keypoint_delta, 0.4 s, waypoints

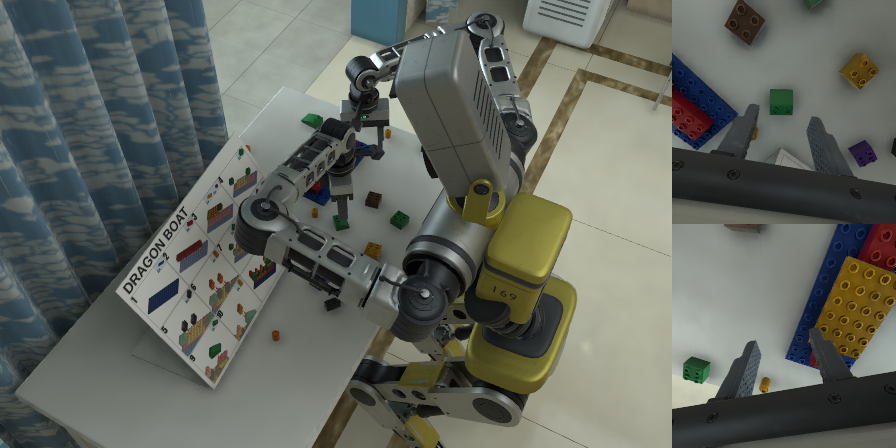R 68 1210 1182, 7 100 -5, -100 7 1, 53. L 7 1198 985, 5 100 -2, 9 -3 -100, 53. Base. Camera 1274, 0 79 61, 100 0 0

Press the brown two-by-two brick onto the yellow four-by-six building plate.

R575501527511497527532498450 L540508541494500499531498498 B500500500
